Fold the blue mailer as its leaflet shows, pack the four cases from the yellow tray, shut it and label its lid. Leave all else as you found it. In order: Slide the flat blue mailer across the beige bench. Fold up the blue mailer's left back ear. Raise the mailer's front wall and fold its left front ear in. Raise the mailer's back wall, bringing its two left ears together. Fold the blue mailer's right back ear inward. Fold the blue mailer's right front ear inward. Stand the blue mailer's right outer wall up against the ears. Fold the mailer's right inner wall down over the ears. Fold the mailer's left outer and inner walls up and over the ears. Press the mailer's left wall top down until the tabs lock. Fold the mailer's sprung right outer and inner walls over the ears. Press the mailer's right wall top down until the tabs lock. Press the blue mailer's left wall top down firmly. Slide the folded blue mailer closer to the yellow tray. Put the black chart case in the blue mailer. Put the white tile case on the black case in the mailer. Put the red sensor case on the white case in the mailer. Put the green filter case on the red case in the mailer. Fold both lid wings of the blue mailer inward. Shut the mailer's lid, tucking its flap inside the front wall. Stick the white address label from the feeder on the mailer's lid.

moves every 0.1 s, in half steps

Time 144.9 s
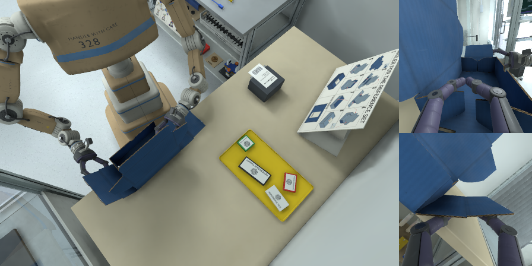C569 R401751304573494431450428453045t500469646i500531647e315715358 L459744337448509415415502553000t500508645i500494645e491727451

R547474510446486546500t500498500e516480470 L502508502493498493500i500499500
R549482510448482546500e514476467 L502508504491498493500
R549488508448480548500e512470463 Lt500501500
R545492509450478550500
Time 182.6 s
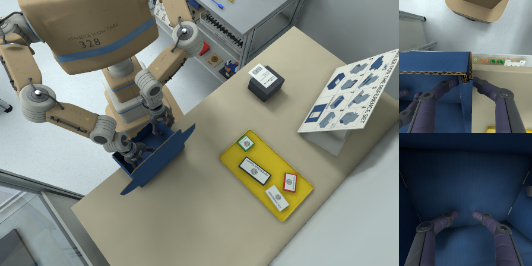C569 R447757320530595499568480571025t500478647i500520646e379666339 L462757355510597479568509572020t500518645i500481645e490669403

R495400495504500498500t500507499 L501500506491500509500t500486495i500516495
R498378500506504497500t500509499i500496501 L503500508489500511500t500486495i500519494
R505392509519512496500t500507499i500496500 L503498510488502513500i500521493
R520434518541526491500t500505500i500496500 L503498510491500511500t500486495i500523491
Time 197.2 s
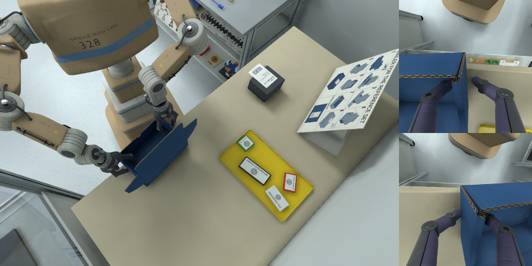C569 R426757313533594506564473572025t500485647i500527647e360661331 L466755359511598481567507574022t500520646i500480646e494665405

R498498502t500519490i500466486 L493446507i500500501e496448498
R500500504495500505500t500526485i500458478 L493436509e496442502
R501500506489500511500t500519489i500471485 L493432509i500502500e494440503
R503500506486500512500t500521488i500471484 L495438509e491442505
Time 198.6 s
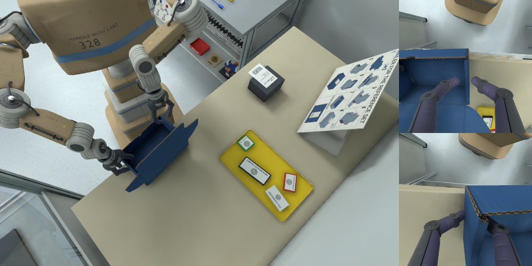C569 R426758313525597497566486574003t500494643i500513643e365660333 L464736361511598481567507574022t500519646i500481646e492645406

hold
hold
L479488473491480529500t500495500i500505500
L458478445479462558500
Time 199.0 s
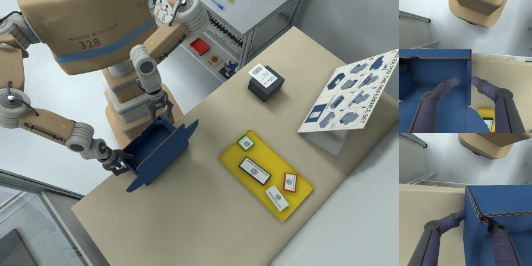C569 R426758313525597497566486574003t500494643i500513643e365659333 L462735358504598479561515578020t500518646i500482646e495646407

L458478433476456568500t500495500
L462482427474454569500t500495500i500505500
L469488420473452571500i500505500e558582535
L476496415473454571500t500497499i500504499e543594531
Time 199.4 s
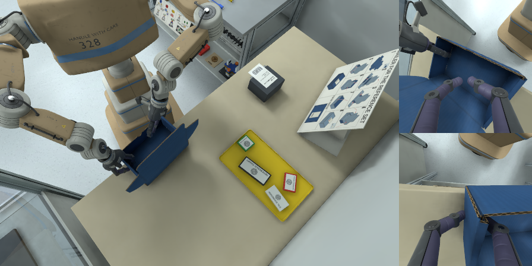C569 R426758313525597497566486574003t500494643i500513643e365660333 L452731341468584456515550585007t500511646i500488647e508660413

L480500413474454569500t500490496i500515494e523606527
L482500413472454569500t500496499i500505498e503614523
L480502411472454569500t500493497i500510495
L478506413474454567500t500504501i500496502
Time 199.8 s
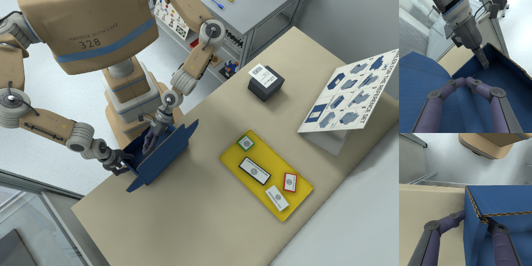C569 R426758313525597497566486574003t500494643i500513643e365659333 L448731323452556432465559573000t500507645i500493645e509683417

L472524414477458560500
L469540424478466548500
L479530459487480527500t500501501
hold
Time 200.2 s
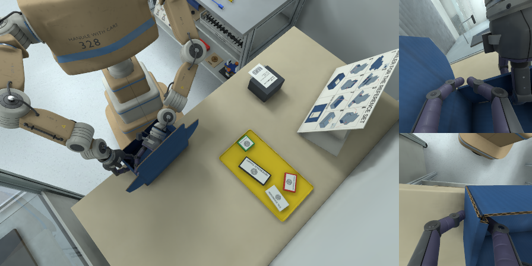C569 R426758313525597497566486574003t500494643i500513643e365659333 L442737304456527414428546551003t500511645i500490646e491701416

L500498502
hold
hold
hold
Rt500522487
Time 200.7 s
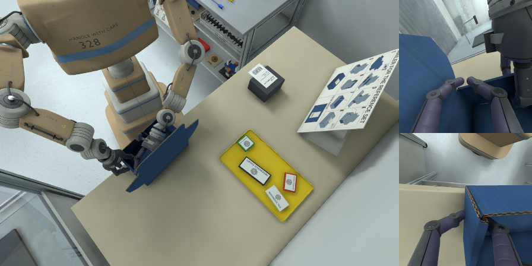C569 R426758313525597497566486574003t500494643i500513643e365659333 L442737304458525413426546549004t500510646i500490646e491702416

L498496504
L498494504
hold
hold
hold
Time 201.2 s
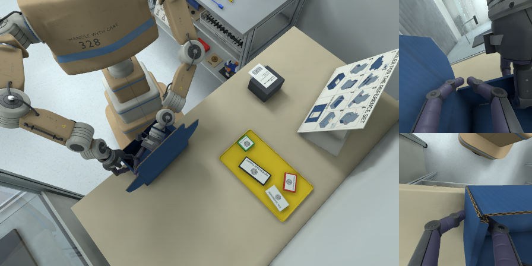C569 R426758313525597497566486574003t500494643i500514644e365659333 L442737304458525413426545549004t500510646i500490646e491702416

Rt500516491i500477490 L501508506
Rt500511494i500486495 L503518506
Rt500507497i500492498 L503516506
Rt500505498i500496499 L502512504
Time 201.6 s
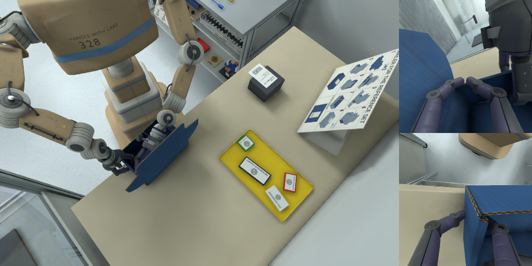C569 R426758313525597497566486574004t500493644i500514644e365660333 L442740304457524413426545549002t500509646i500490646e490703416

Rt500503499i500498500 L502518502
Rt500502499i500500501 L504520502t500503501
Rt500504499i500498500 L504518502500498498500t500505502
Rt500503499i500498500 Lt500507503
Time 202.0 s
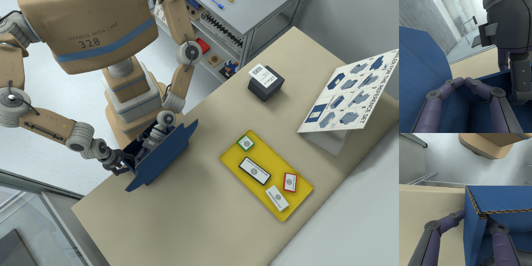C569 R426758313525597496566486574007t500492645i500516646e365660333 L442741304457523413425546549000t500505643i500490646e488704416

Lt500509504
Rt500503499i500499500 Lt500510504
Lt500511505
Rt500502500 Lt500512505
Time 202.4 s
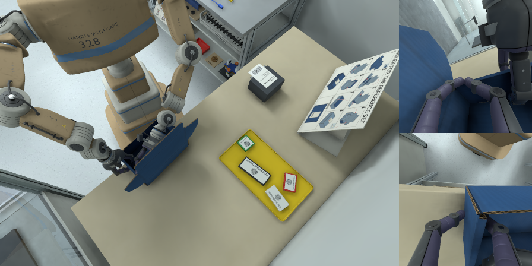C569 R426758313524597497566486574007t500492645i500516646e365660333 L442741304457522412425546548000t500505644i500490646e488704416

L506516503t500513505
Rt500502499 L504520500t500514505
R500498502 L502522500t500514505
Rt500501499i500498499 Lt500515506
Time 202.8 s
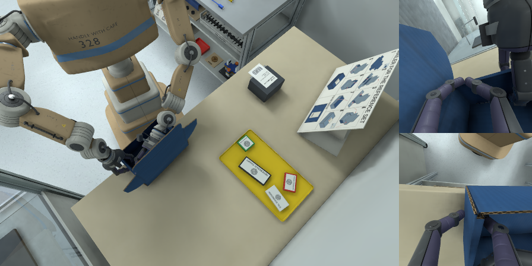C569 R426757313524597496566486574007t500492645i500516646e365660333 L442741304457522412425546548000t500506644i500490646e487704416

L504522502t500516506
Lt500517506
Ri500499500
Lt500517505
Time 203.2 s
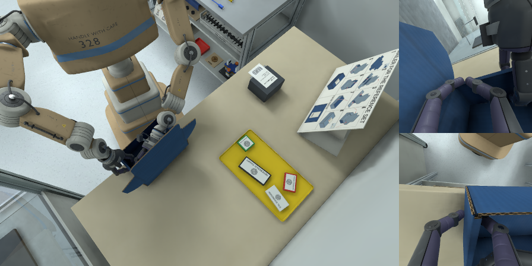C569 R426758313524597497566486574007t500491645i500515646e365660333 L442741304457522412425546548001t500508645i500490646e487704416

Lt500518505
hold
L502518504t500526504i500493500
R500496504t500498500i500501500 L500500502504502496500t500533503i500489500
